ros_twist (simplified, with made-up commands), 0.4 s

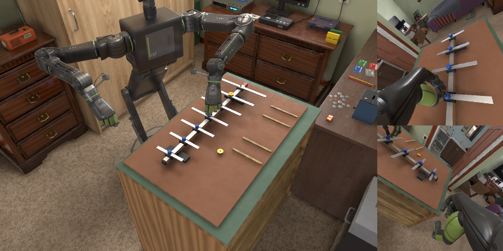R 351 -420 1013, 0 0 -100, 97 26 0, 15, tips 18 26 107, 17 68 107, 6 43 74, -10 40 66, -21 39 60. L 496 18 963, 0 0 -100, -74 67 0, 1, tips 16 -41 124, 24 -56 126, 6 -56 125, -10 -40 66, -21 -39 59. Base. Camera 1346 -650 1926, -60 39 -70, 56 83 -3

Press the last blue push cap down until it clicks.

right_twist: {linear: {x: -0.002, y: 0.000, z: 0.001}, angular: {x: 0.00, y: 0.00, z: 0.00}}
right_gripper: {position: 0.015}
right_thumb: {thumb_x: 0.000, thumb_y: 0.000, thumb_z: 0.000}
right_index: {index_x: 0.000, index_y: 0.000, index_z: 0.000}
right_middle: {middle_x: 0.000, middle_y: 0.000, middle_z: 0.000}
right_ring: {ring_x: 0.000, ring_y: 0.000, ring_z: 0.000}
right_little: {little_x: 0.000, little_y: 0.000, little_z: 0.000}
left_twist: {linear: {x: -0.003, y: 0.002, z: -0.024}, angular: {x: 0.00, y: 0.00, z: 0.00}}
left_gripper: {position: 0.003}
left_thumb: {thumb_x: 0.000, thumb_y: 0.000, thumb_z: 0.000}
left_index: {index_x: 0.000, index_y: 0.000, index_z: 0.000}
left_middle: {middle_x: 0.000, middle_y: 0.000, middle_z: 0.000}
left_ring: {ring_x: 0.000, ring_y: 0.000, ring_z: 0.000}
left_little: {little_x: 0.000, little_y: 0.000, little_z: 0.000}
cmd_vel: {linear: {x: 0.000, y: 0.000}, angular: {z: 0.000}}
